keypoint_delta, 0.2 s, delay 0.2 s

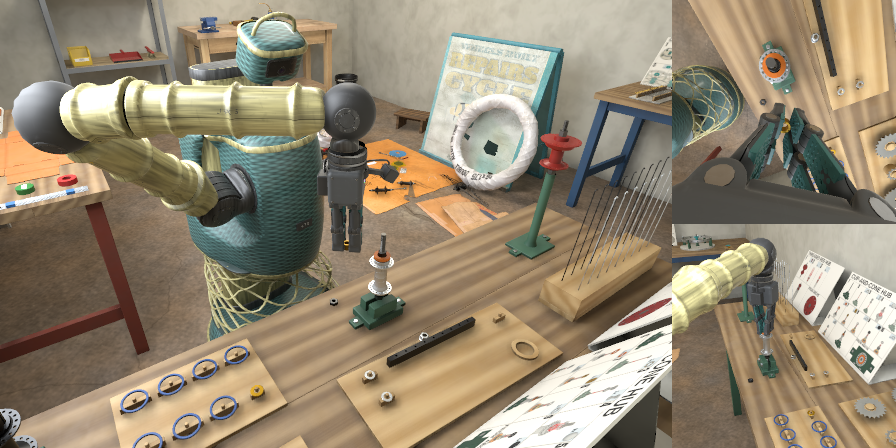R 22 418 631, 2 100 -1, -14 0 -99, 10. Base. Camera 622, 0 52 85, 100 0 0

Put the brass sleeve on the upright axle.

R570468518495500496504500504 B500500500
